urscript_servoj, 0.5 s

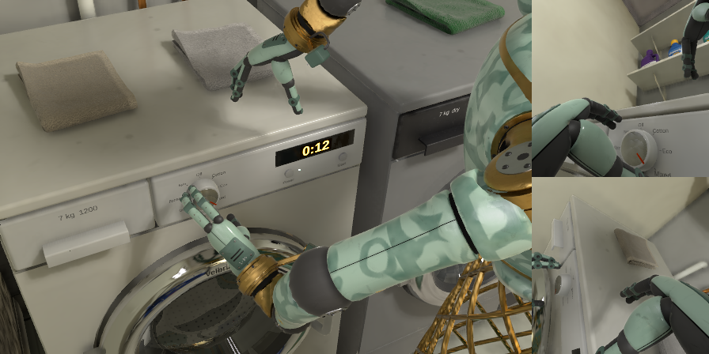R joints 153 -15 21 107 -54 -15 75, 439 -45 913, 0 0 -100, 100 0 0, 81, tips 13 -10 103, 18 89 104, 3 90 105. L joints 55 18 48 60 -64 90 23, 479 66 778, 71 -70 -10, -51 -42 -75, 75, tips 12 3 104, 18 -85 105, 3 -84 105. Torso joints 604. Camera 138 640 1379, 31 -71 -63, -92 -40 0
servoj([2.6760, -0.2547, 0.3638, 1.8611, -0.9432, -0.2696, 1.3104]) # right
rq_move(0) # right
set_thumb([0.013, -0.010, 0.103]) # right
set_index([0.018, 0.089, 0.104]) # right
set_middle([0.003, 0.090, 0.105]) # right
servoj([0.9622, 0.3083, 0.8334, 1.0517, -1.1134, 1.5649, 0.4053]) # left
rq_move(18) # left
set_thumb([0.012, 0.003, 0.104]) # left
set_index([0.018, -0.085, 0.105]) # left
set_middle([0.003, -0.084, 0.105]) # left
set_torso([0.604])

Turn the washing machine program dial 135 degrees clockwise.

servoj([2.6746, -0.2500, 0.3603, 1.8618, -0.9442, -0.2689, 1.3076]) # right
servoj([1.2329, 0.6595, 0.6810, 1.7441, -1.0952, 1.4963, 0.0862]) # left
rq_move(0) # left
set_thumb([0.013, 0.010, 0.104]) # left
set_index([0.018, -0.090, 0.104]) # left
set_middle([0.004, -0.090, 0.105]) # left
